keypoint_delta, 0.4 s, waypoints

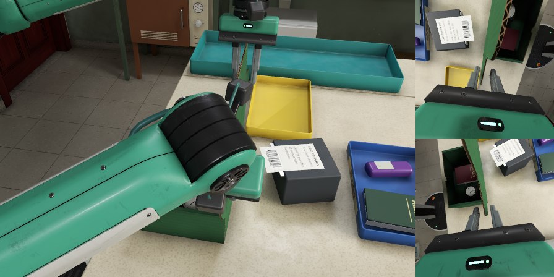R 17 399 379, 9 85 52, 98 1 -19, 26. L 75 391 690, -4 98 -21, -98 0 19, 25. Camera 586, 0 63 78, 100 0 0

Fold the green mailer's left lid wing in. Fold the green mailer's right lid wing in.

R500500500528501496477500505 L501500500522500495473500505
